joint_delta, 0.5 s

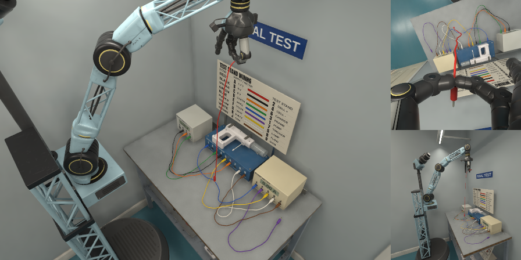R joints 27 24 -5 46 2 110 -101, 629 -333 835, 0 0 -100, 35 94 0, 0, tips 0 -13 158, 30 95 176, 0 7 160, -30 96 176. Torso joints 631. Camera -34 -911 1326, 45 56 -69, 76 -65 -4

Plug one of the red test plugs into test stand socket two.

R500501500499500501500500t500508495i500501500m500488492r500500500
